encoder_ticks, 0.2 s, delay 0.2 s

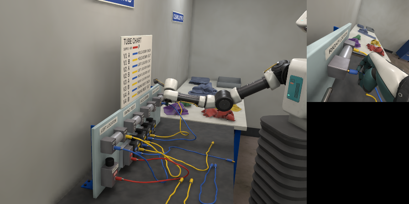R joints 48 22 47 -36 -94 109, 521 -582 1036, 19 -33 -93, -56 -81 17, 0, tips 5 40 105, 19 53 110, 7 44 70, -10 41 62, -22 40 56. Torso joints 425. Base. Camera 875 1066 1510, -16 -95 -26, -99 15 3
2597,2298,2587,1636,975,3292,0,5,40,105,19,53,110,7,44,70,-10,41,62,-22,40,56,425,0,0,2048

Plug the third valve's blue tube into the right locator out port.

2564,2301,2658,1646,945,3277,0,18,50,101,22,39,101,7,44,69,-10,41,61,-21,40,56,425,1,0,2049
